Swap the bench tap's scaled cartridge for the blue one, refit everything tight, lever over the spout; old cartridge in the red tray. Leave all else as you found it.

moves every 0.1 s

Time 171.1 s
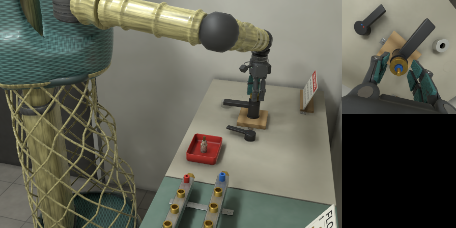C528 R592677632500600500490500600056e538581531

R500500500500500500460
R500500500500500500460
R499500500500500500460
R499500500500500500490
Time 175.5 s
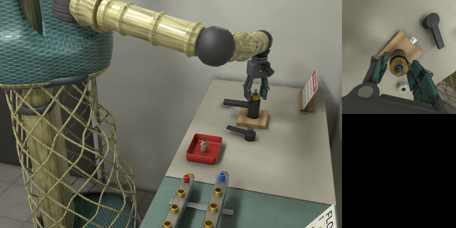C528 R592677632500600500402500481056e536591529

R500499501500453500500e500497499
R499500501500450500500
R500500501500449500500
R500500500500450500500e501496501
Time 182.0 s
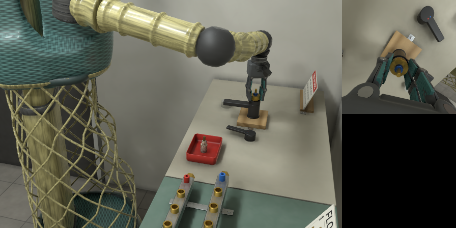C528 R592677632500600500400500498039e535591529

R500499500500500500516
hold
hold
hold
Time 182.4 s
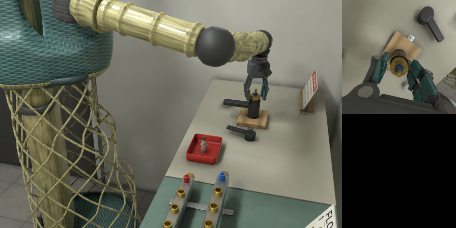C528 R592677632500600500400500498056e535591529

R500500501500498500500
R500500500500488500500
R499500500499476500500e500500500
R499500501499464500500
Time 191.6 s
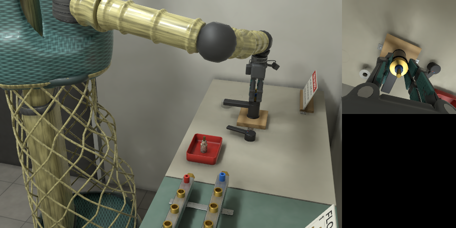C528 R592678632500600500482500402040e536588529

R500500501500508500490
R500500500500520500490
R500500500500531500500
R500500500500540500500e499504499
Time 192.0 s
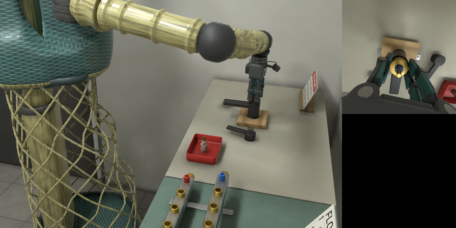C528 R592678632500600500451500413040e536588529

R500500500500543500500
R500500500500544500500e499506500
R500500500499544499500
R500500501500543500500
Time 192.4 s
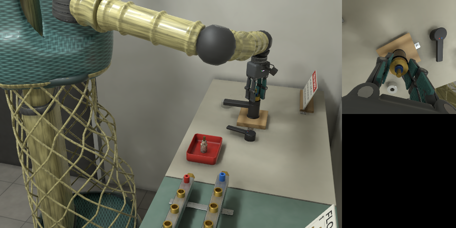C528 R592678632500600500410500457040e536590529

R500500500500542500500e498506498
R500500500500539500500
R500500501500533500500
R500500500500527500500
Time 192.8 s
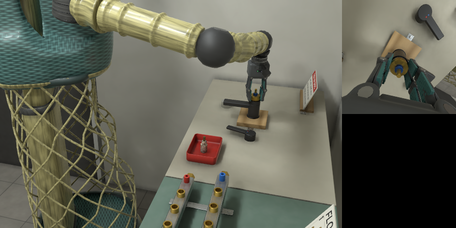C528 R592678632500600500400500507040e535592529

R500500500500517500500
R500500500500508500500
hold
hold
R500500500500504500538
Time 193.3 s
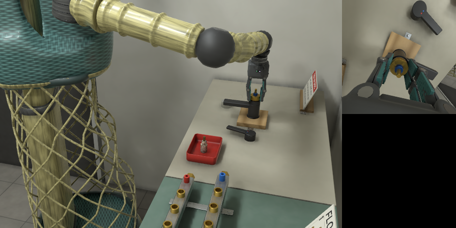C528 R592678632500600500401500515039e535592529

hold
R500500501
hold
hold
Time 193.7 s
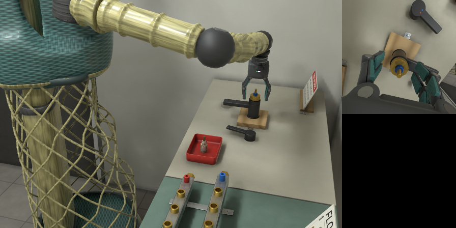C528 R592678632500600500402500518078e535592529

hold
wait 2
R500497500
R500489500
R499480501500498499500
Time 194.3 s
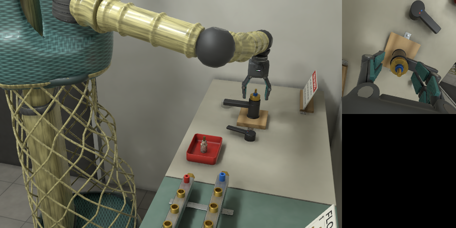C528 R592676632500600500402500519078e535591528

R497473503500495498500
R493474507500489497500e499491496
R483481517500480494500
R473493526499472491500
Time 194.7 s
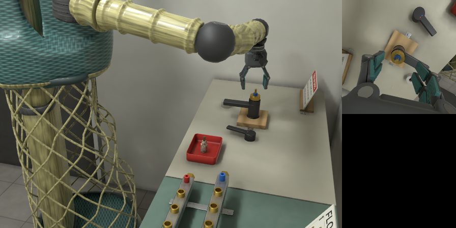C528 R590666634504600501400504506078e535587527

R468504532497464488500
R466512534494459486500
R468517533490458485500e511501522
R469520531487458486500
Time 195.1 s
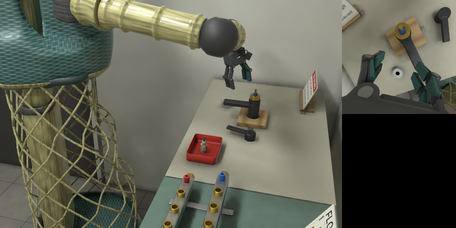C528 R575670649525597501419521445078e539585533

R471524530484459487500
R473527530482461487500
R475530529481466489500
R481530524483472491500
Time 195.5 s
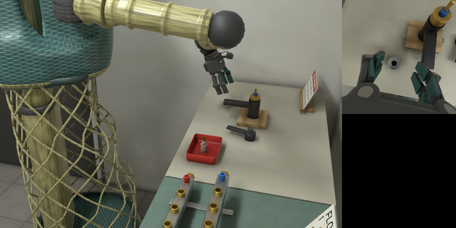C528 R563682662544590496468512406078e546585552

R491525515487481494500
R498518507492489497500
R500509502
hold
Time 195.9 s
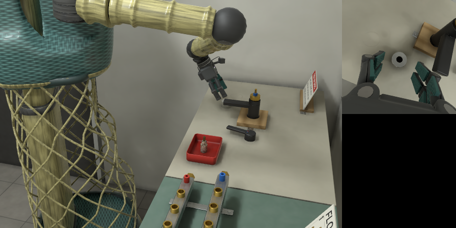C528 R561690666550586493488500401078e549586563

hold
hold
hold
R504507500500500500496
R508514499
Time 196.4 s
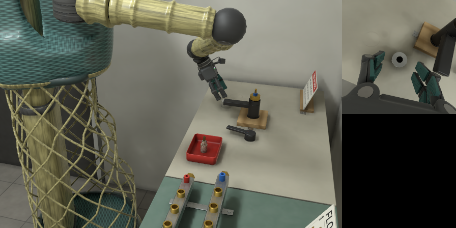C528 R562691666550586494487500401078e549587563

R510519498
R511519498
R509516499
R507511500
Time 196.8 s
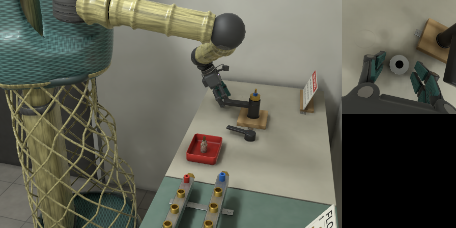C528 R566698665550586493487500401074e548591564

R503506500
hold
hold
hold
R500500500500500500460
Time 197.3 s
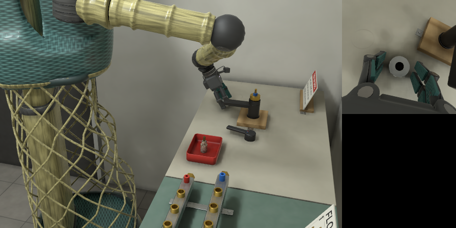C528 R567701665550586494487500401074e548592564

R500500500500500500460
R500500500500500500460
R499500501500500500460
R499500501500500500490
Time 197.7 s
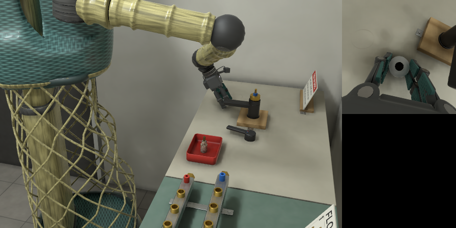C528 R567701665550586494487500401046e548592564

R500500500500500500490
R500500500500500500490
hold
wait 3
R501490500
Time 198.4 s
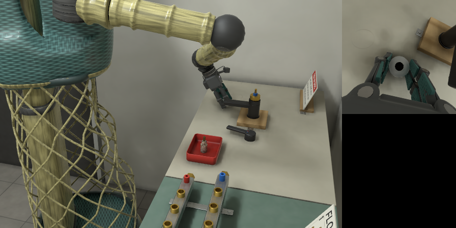C528 R567701665550586494487500401046e548592564

R502479498
R506468491500502500500e499481484
R511462484500503500500e497478478
R517460477500504501500
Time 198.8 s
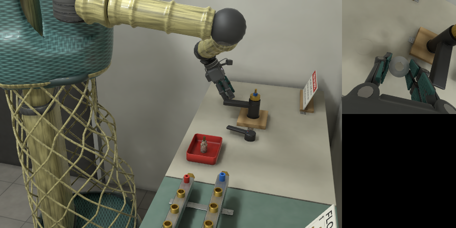C528 R569691662550586493486500401046e548584558

R519461475500504500500
R521463473499505500500
R521465472499505500500
R522466470500505500500
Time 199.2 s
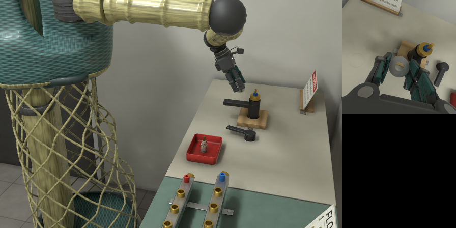C528 R577674651549586490479500402046e545573546

R523468469500505500500
R523473469500504500500
R522480471499503500500
R517492477499502500500
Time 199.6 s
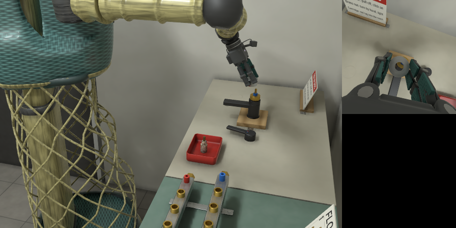C528 R588660636548587486473500404046e539565534

R512505484500502500500
R506516492
R502521498e501515500
R499519501
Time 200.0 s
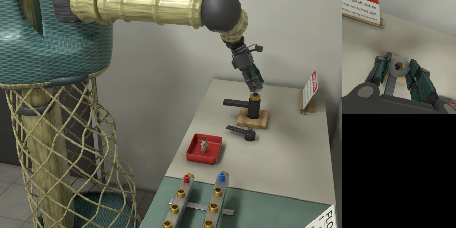C528 R592664631548587486471500404046e538568532

R499514501
R499507501
hold
hold
hold
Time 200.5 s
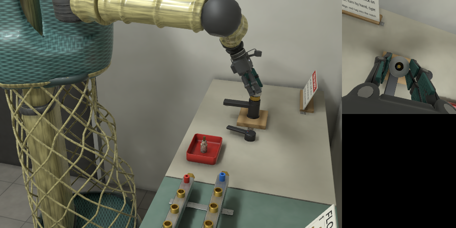C528 R591670632548587486471500404046e539570532

R500500500
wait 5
R500502500
R500504500
R500506501
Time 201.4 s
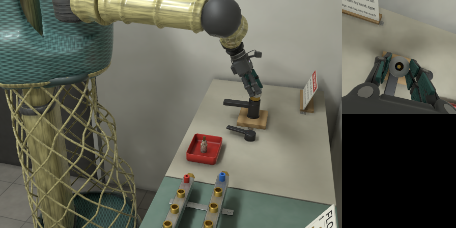C528 R591671632548587486471500404046e539571533

R500506501
R500499500
R500498500
hold
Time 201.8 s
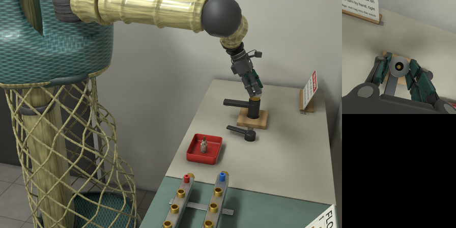C528 R592671632548587486471500404046e539571532

R499499501
hold
hold
hold
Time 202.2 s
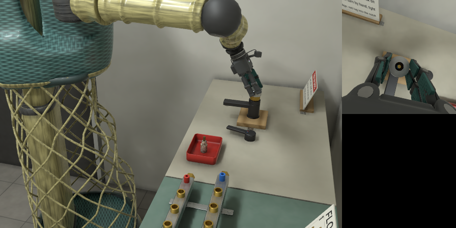C528 R591670632548587486471500404046e539571533

R499501500
hold
hold
R501500499
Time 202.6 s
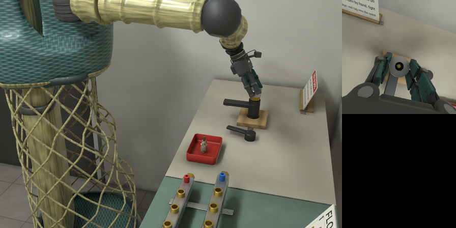C528 R591671632548587486471500404046e539571533

hold
R501500500
R501500502
R500500503
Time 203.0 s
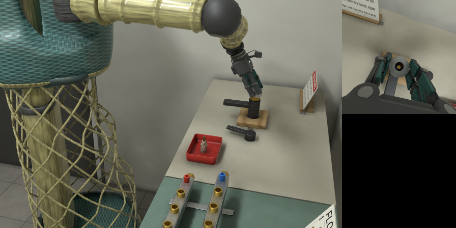C528 R592671631548587486471500404046e539571533

hold
R498500501
R497500500
R498500499
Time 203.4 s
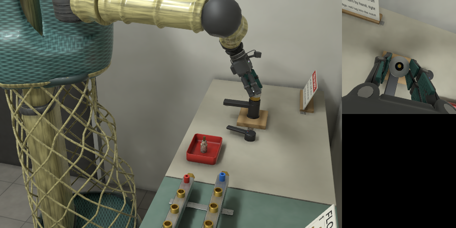C528 R591671632548586486471500404046e539571533

R500500498
hold
R501500499499500500500
hold
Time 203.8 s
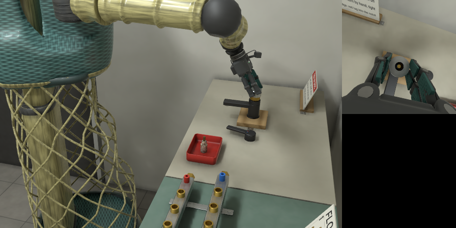C528 R591671632548586486472500404046e539571533

R500500501
R500500501
hold
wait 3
R500501500
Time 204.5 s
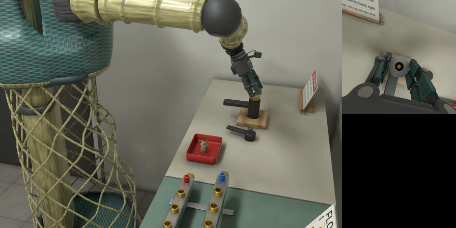C528 R591671632548586485471500404046e539571533

R500502500
hold
hold
hold
R500502500
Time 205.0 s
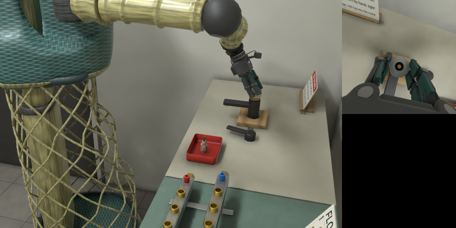C528 R591671632548586485471500404046e539571533

R500504500
R500506500
R500499500
hold
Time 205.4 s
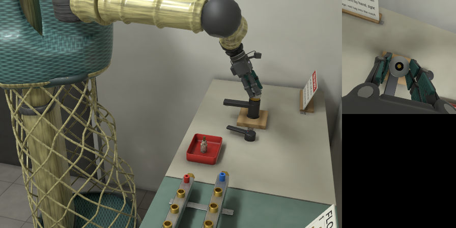C528 R591672632548586486471500404046e539571533

hold
hold
hold
hold
R500499500
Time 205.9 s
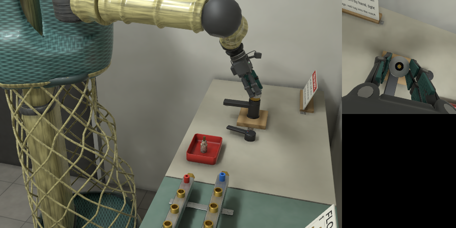C528 R591671632548586485471500404046e539571533

R501500500
hold
R500500501
hold
R499501501
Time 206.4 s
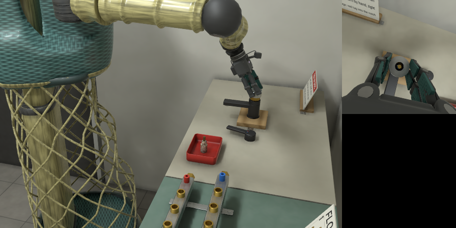C528 R591672632548586485471500404046e539571533

R498500500
R498500499
R500500498
R501500498
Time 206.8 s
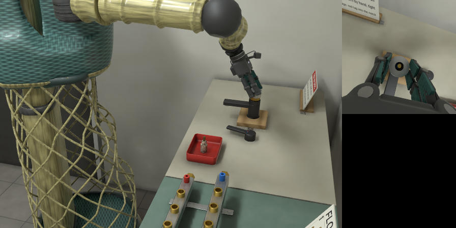C528 R591672632548586486472500404046e539571533

R502500499
hold
R502500501
R501501502
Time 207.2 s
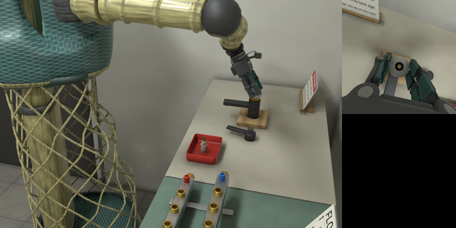C528 R591672632548587486472500404046e539571533

R500501502
R499501501
R499501500
R499501499
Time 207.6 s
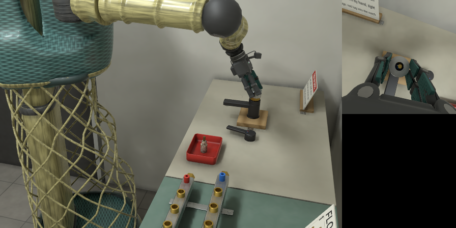C528 R591672632548586485471500404046e539571534

hold
hold
hold
R500501500
R500502500
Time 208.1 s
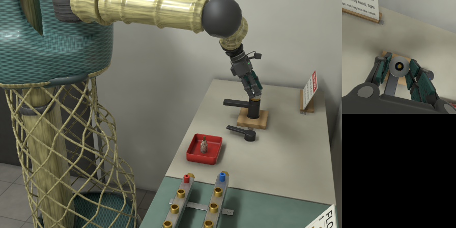C528 R591672632548586485471500404046e539571533

R500503500
R500503500
R500503500
R500503500
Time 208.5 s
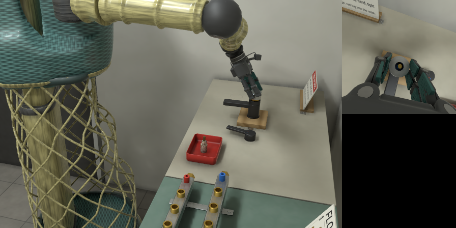C528 R591674632548586485471500404046e539572534

R500504500
R500504500
R500503500
R500502500
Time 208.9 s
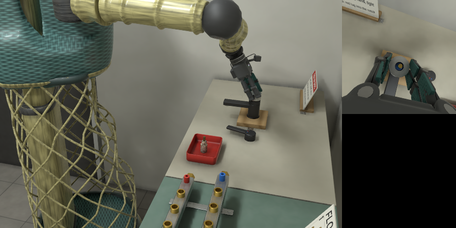C528 R591675632548586485471500404046e540573534

R500502500
R500503500
R500503500
R500504500
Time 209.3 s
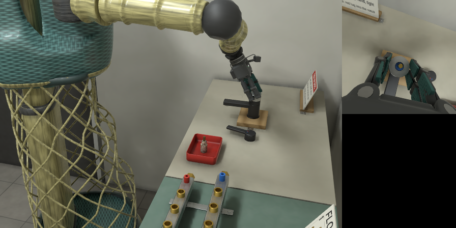C528 R591675632549586485471500404046e540573534

hold
R500503499
R501503500
hold
R500503499
hold
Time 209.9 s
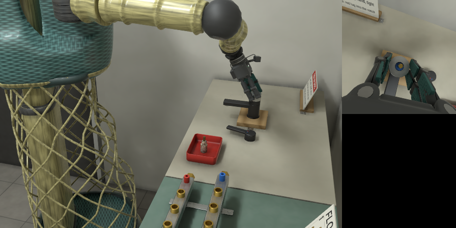C528 R591675632549586485471500404046e540573534

R499503500
hold
R500503501
hold
R501503501
hold
R502503500
hold
